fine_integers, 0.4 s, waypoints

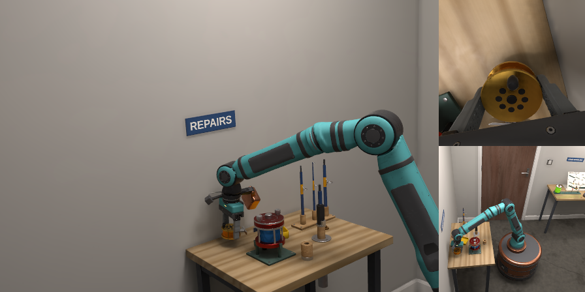R 706 438 50, 5 5 -100, 100 5 5, 71. Base. Camera -817 1087 722, 91 -37 -20, -39 -92 -8
70622,43837,5029,21597,22778,1183,7106,0,0,0

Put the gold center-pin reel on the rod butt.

65971,32205,18756,17174,27272,4549,6130,-7,-18,2
